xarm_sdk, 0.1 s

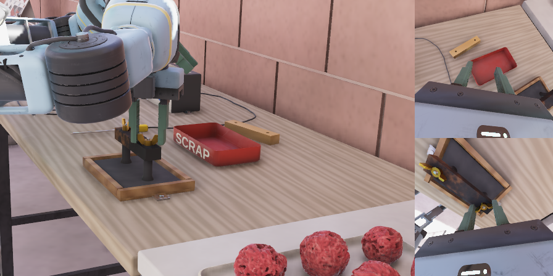R 475 -98 94, 0 0 -100, 95 -31 0, 37. L 581 187 172, 67 -21 -71, -30 -96 0, 50. Base. Camera 387 -1215 415, 16 95 -28, 99 -16 4
right.set_servo_cartesian([474.7, -98.5, 94.5, -180.0, -0.1, 72.1])
right.set_gripper_position(284)
left.set_servo_cartesian([580.9, 186.7, 171.8, -180.0, -44.9, -17.2])
left.set_gripper_position(385)
base.move(0.0, 0.0, 0.0)

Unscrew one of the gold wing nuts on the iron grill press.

right.set_servo_cartesian([474.8, -98.5, 94.5, -180.0, -0.1, 72.0])
right.set_gripper_position(385)
left.set_servo_cartesian([580.9, 186.7, 171.6, -180.0, -44.9, -17.2])
base.move(0.1, 0.0, 0.0)
